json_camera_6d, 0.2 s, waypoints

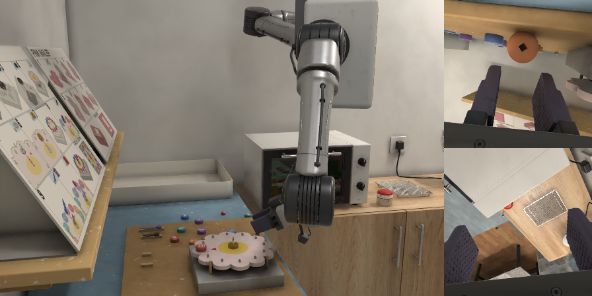R 451 -355 1863, 1 98 21, 27 -21 94, 94. L 101 213 1254, -87 42 24, -17 21 -96, 36. Base. Camera 542, -1 -98 -21
{"right": {"position": [0.451, -0.355, 1.863], "rotation": [-0.964, -0.048, 0.262, 0.266, -0.208, 0.941], "gripper": 0.094}, "left": {"position": [0.101, 0.213, 1.254], "rotation": [0.460, 0.880, 0.114, -0.166, 0.212, -0.963], "gripper": 0.036}, "base": [0.000, 0.000, 0.000]}

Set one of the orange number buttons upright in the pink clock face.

{"right": {"position": [0.451, -0.355, 1.863], "rotation": [-0.964, -0.048, 0.262, 0.266, -0.208, 0.941], "gripper": 0.094}, "left": {"position": [0.097, 0.215, 1.255], "rotation": [0.643, 0.764, 0.055, -0.167, 0.209, -0.964], "gripper": 0.036}, "base": [0.000, 0.000, 0.000]}
